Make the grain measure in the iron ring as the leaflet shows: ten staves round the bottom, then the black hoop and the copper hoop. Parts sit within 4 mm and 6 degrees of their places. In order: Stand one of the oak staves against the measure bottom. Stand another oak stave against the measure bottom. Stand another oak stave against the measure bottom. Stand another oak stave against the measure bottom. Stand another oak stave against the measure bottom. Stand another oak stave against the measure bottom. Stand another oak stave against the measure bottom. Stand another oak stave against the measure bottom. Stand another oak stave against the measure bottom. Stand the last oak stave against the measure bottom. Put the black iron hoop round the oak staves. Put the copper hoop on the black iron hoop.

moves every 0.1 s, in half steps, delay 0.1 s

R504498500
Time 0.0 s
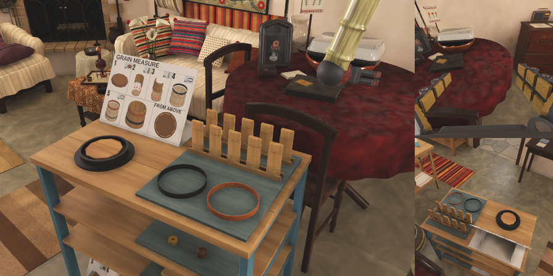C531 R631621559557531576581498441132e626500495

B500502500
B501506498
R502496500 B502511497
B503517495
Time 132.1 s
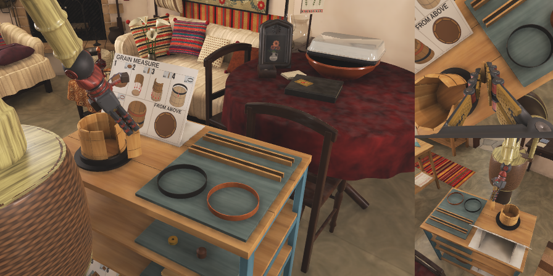C531 R435647512533588534551514415009e396497437

R437510527504476504500
R463506524502482504500
R483502515502488504500
R494498504502494502500
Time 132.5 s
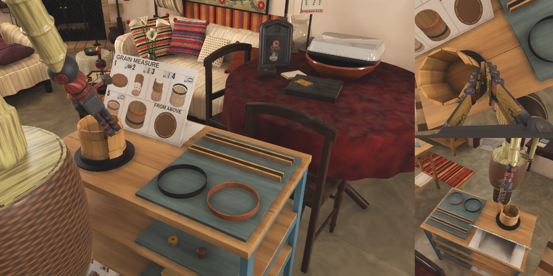C531 R421650517525588540564516425009e393498438

hold
hold
hold
hold
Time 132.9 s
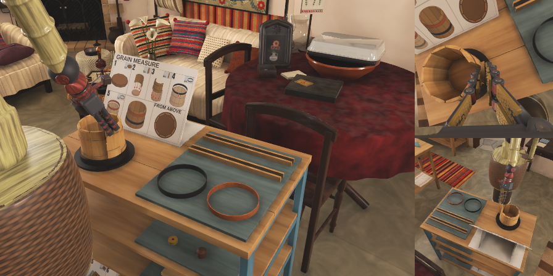C531 R420650517523588541566517427009e393499437

hold
R504496500
R506496500
hold
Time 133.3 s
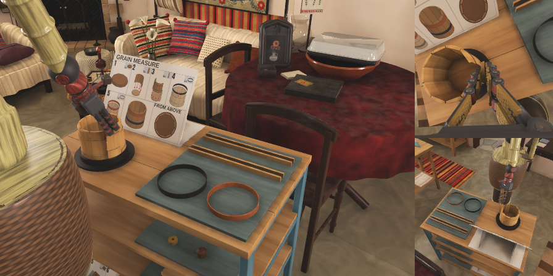C531 R421650518523588541566517427009e393499437

hold
R500496496
hold
R498498498
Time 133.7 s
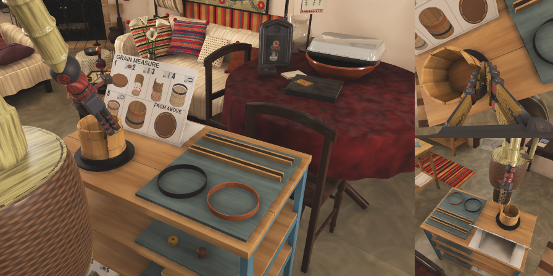C531 R421650518523588541566517427009e393499437

R494500506500498500500
R489502513
R489508515500498500500e501506528
R490512510e501510526
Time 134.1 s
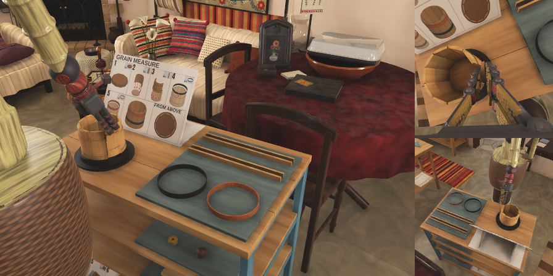C531 R420651520523588541567517427009e393499439

R494512504e501510518
R498508498e500508510
R502502492500500498500
R502502494496500496500
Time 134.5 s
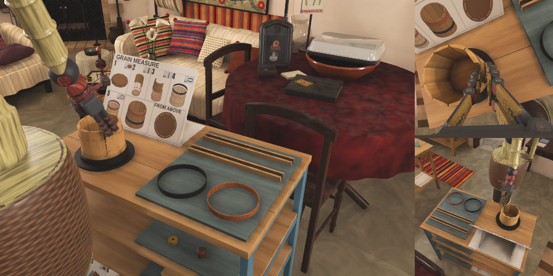C531 R419653521523588542567517428009e393501442

R496502504490500492500
R489500515485500489500
R487504517483500487500
R487508513485500487500e485494577
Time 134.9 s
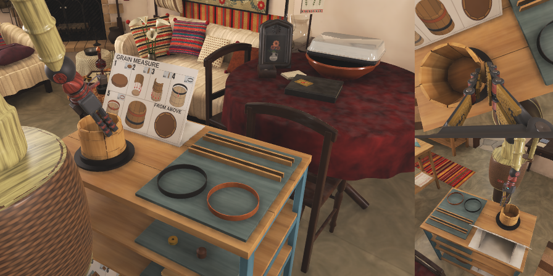C531 R417654523529589535568507427009e393498453

R490512506492500492500e488510547
R494516498498500496500e493518526
R498514496e499518518
R500512496e503516512
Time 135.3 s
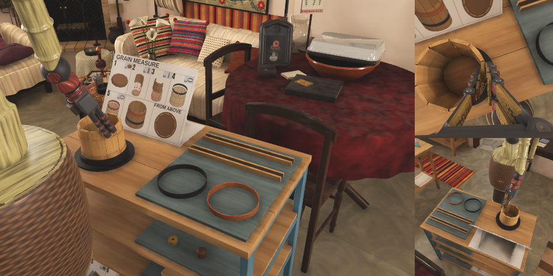C531 R415658524534589530568499426009e390498464

R502508498e502512510
Re502510508
hold
hold
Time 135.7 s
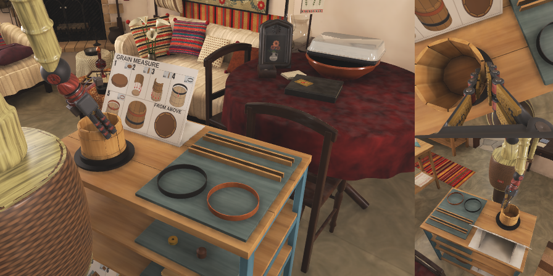C531 R415658525534589530568499426009e390499464

R502508498500500500515
hold
hold
R502508496
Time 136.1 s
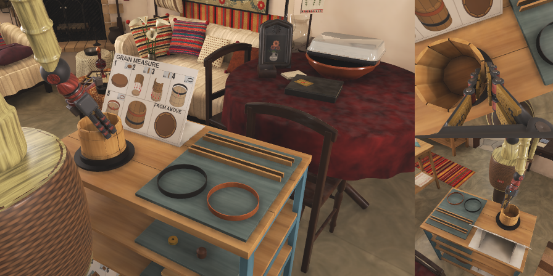C531 R415658525534589530568499426009e390499465

hold
hold
hold
hold
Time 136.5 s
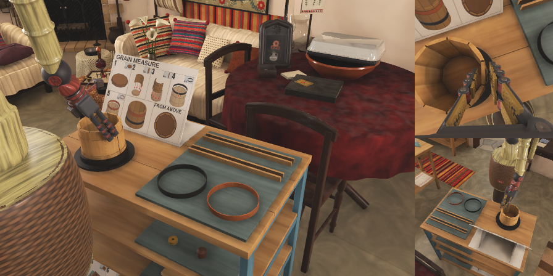C531 R416659525534589530568499426024e390500465

R500490498
R500474498
R504456496500500502508
R514436491500502502500
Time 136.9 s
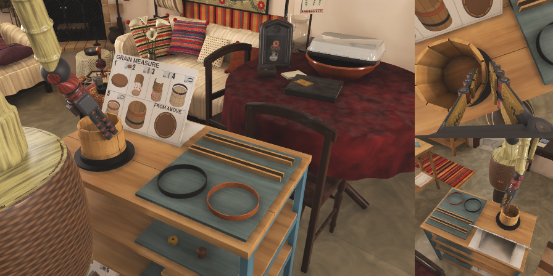C531 R415656525534589530568499426024e390498464

R533432484500506502500
R563446473498510500500
R590470462498512500500
R604490457498514500500
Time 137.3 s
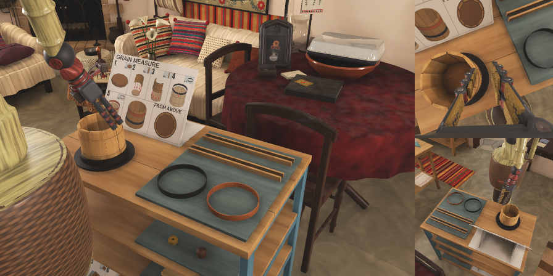C531 R424645521534590528564500423032e393488459

R606498455498514500500
R602504449498514500500
R598506446500514500500
R595506438500514500500
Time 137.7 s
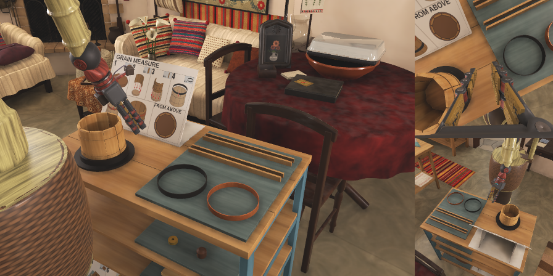C531 R444645513535591524557500418032e403487455

R591504434500514500500
R587504426498514500500
R583506422498514500500
R578506416498514500500
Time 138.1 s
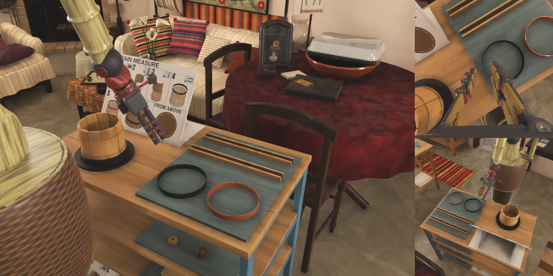C531 R462647500535591521550501413032e411489448

R574512415498514500500
R568522415498514500500
R562538419498514500500
R553562432498514500500
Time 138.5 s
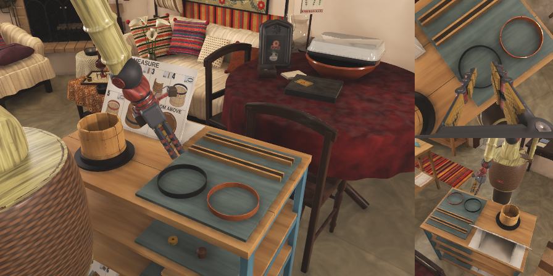C531 R477651483536592517541501409032e417492441

R542576446498514498500
R524582465498514500500
R511570481498514500500
R502550494498512500500e529540527
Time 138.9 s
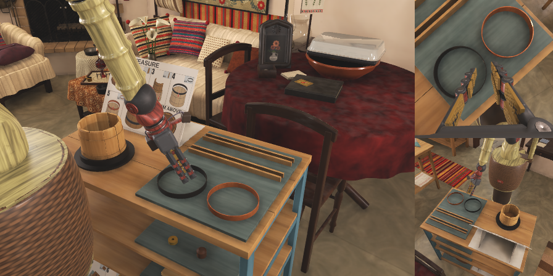C531 R484666474536592513533501406032e423505438

R498530498e523524525
R498512500e513512515
R498502498500502498500e504508508
hold
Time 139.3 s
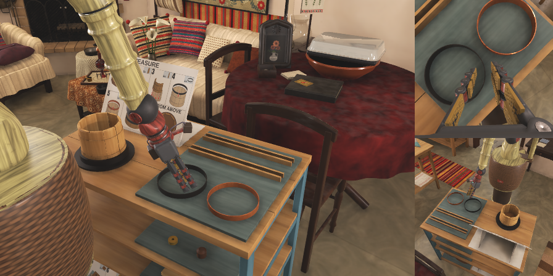C531 R485672474537592511529500404032e427511442

hold
hold
hold
R498498498
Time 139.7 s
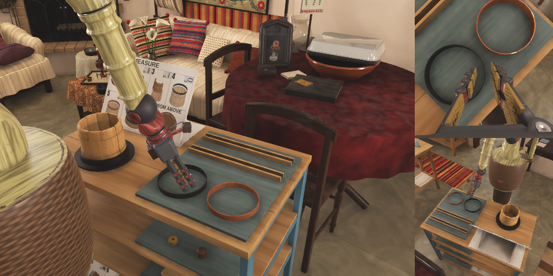C531 R485672474537592510528499404032e427511442

hold
R496498498
hold
hold
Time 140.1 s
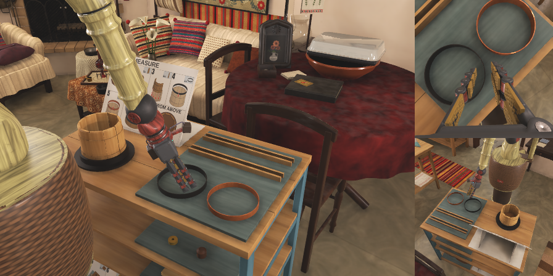C531 R484672474537592510528499404032e427511442

hold
R500510496
R500524496e515522511
R498538494
R500540498500500500484
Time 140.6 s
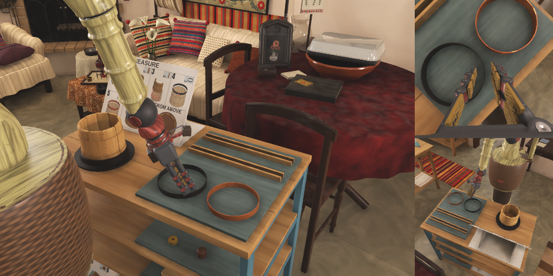C531 R484675473537592510528499404032e428513442

R498534496e517532511
R498520498e517520511
R498508498e510510508
Re506506504
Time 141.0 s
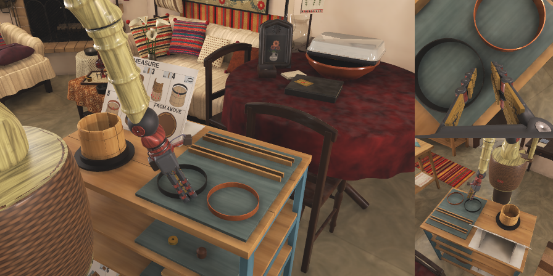C531 R484682473537592510528499404030e430519444

hold
R500496498500500500481
hold
hold
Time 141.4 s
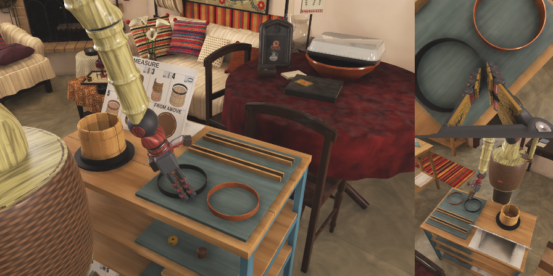C531 R485682473537592510528499404009e431519444

hold
hold
hold
R498494498
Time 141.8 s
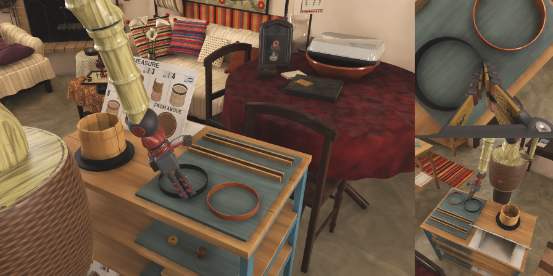C531 R485682473537592510528499404002e431519445

R498484498e500488500
R498466500
R498436500502500500500
R498412498
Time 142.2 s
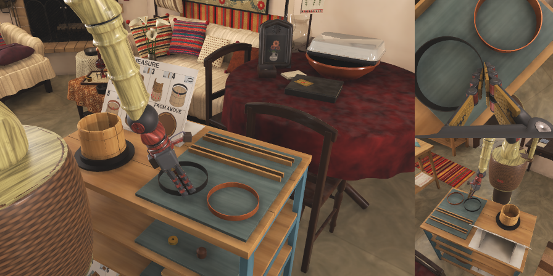C531 R484678473537592510528499404002e430517444

R498390500
R492386504500500500500
R485390517
R473398529
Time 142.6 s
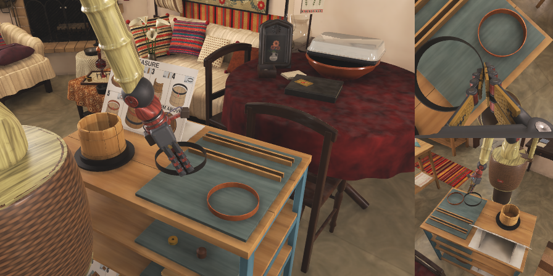C531 R483657474538592511528499404002e427499442

R456412544
R443426559
R431450569
R423470578
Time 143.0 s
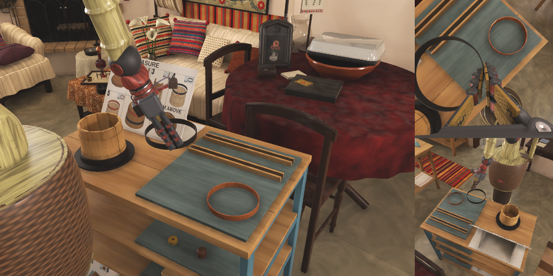C531 R475641483538592510528499404002e422481446

R417484578
R413488576
R409490568
R407490562
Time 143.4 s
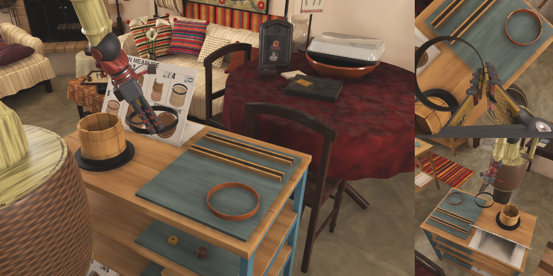C531 R458638499538592509528498404002e415476457

R402490556
R400490551
R396492543
R396490537
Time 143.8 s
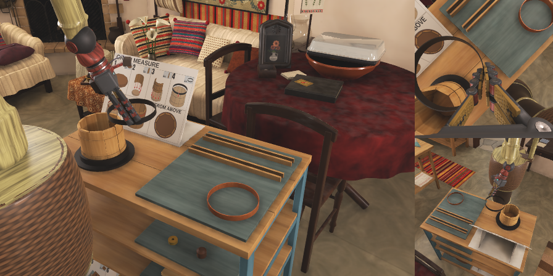C531 R439636510539592509528498404002e404475465

R393496533
R395500531502500504500
R407512526
R425520521
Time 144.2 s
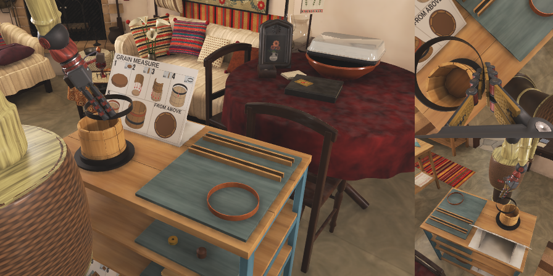C531 R418636517538592510528499404002e391475470

R454524512
R478522505
R494512498
hold
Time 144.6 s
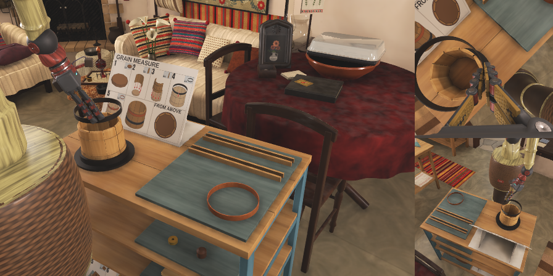C531 R409641519537592510528499404002e385478475

R500496498
hold
hold
R500506498
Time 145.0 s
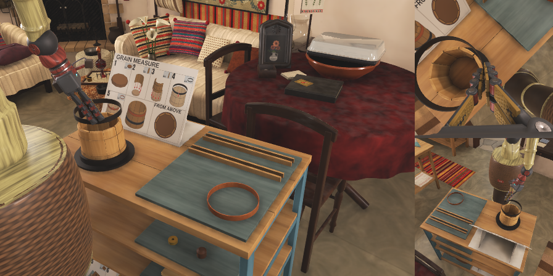C531 R409641519537592510528499404002e385479475

R500518496500500500500
R498528496498500500500
R498530496
R498526498500498500500
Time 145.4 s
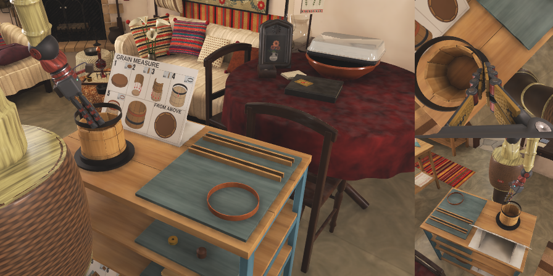C531 R409646519537592509528498404002e385482478

R500524494
R500514496
R500506496
R500500498
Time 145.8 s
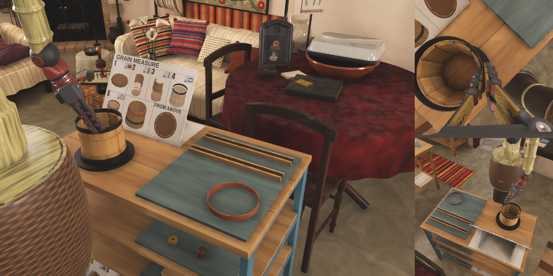C531 R409651519537592509529497404002e384487481

hold
hold
R502496498
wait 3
R502496496
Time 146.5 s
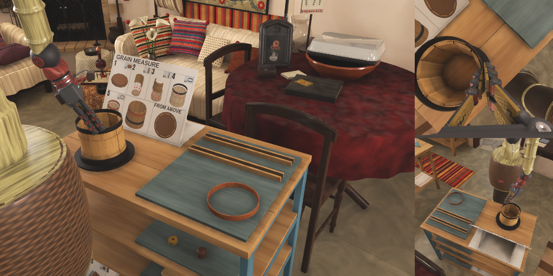C531 R409651519537592509529498404002e385487481

hold
hold
R500496496
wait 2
R502496496500500500510
R502496496500500500507
hold
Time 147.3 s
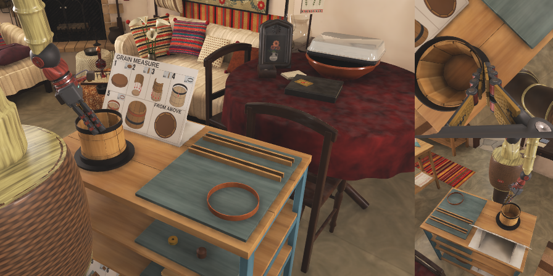C531 R409651519537592509529497404002e385487481

R500496498
hold
hold
R506488496
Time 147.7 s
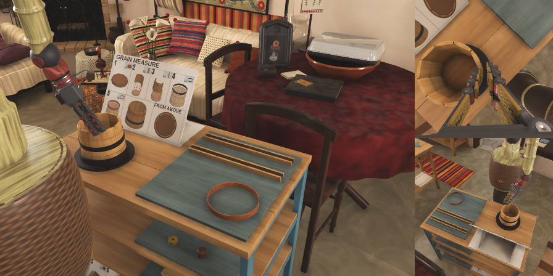C531 R409651519537592509529497404013e385487481

R514472493
R537462486500502500519
R569462475
R597474468
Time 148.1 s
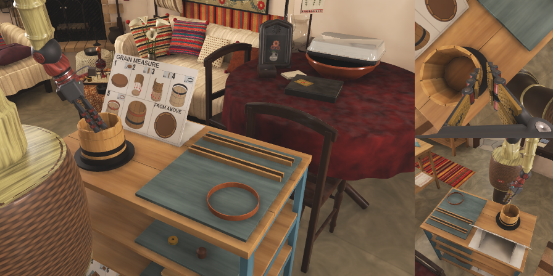C531 R412647518537592509529497404013e387483478

R611486465
R612498463
R610502463
R608502463502500498500
